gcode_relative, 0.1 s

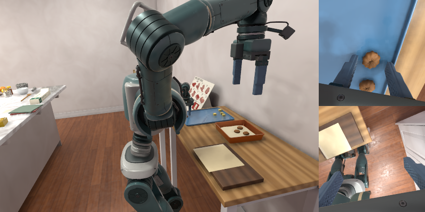R 294 -295 432, 0 0 -100, 0 -100 0, 110. L 265 491 29, 0 1 -100, -99 -11 0, 50. Base. Camera 32 -795 563, 3 94 -33, 100 -5 -5

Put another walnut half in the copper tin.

T2 G91 G1 X0.3 Y0.0 Z-1.8
